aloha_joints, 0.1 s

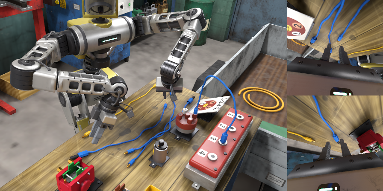R joints 100 45 -107 109 85 -103 -7, 408 -271 75, -5 -44 -90, 94 -33 11, 31. L joints 112 18 -122 99 115 -91 24, 373 142 74, -26 39 -89, -71 -69 -10, 26. Torso joints 379. Base. Camera 1054 -646 767, -61 56 -56, 64 76 7
[1.960, 0.323, -2.135, 1.733, 2.011, -1.581, 0.423, 0.24, 1.752, 0.793, -1.862, 1.905, 1.476, -1.806, -0.126, 0.29, 0.379, 0.000, 0.000, 0.000]

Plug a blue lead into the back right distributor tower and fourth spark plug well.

[1.898, 0.240, -2.145, 1.638, 2.056, -1.670, 0.335, 0.24, 1.799, 0.764, -2.013, 1.875, 1.453, -1.820, -0.224, 0.29, 0.379, 0.000, 0.000, 0.000]
